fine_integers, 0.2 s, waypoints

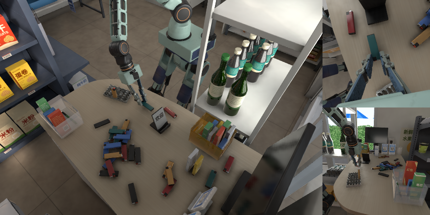R 461 171 47, -5 40 -92, 99 11 -1, 22. Base. Camera 874 769 866, -43 -47 -77, -74 67 0
46096,17101,4677,-18768,-20853,-3796,2232,0,0,0

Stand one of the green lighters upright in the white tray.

47092,17024,10109,-19972,-21875,-1745,1357,-3,5,0
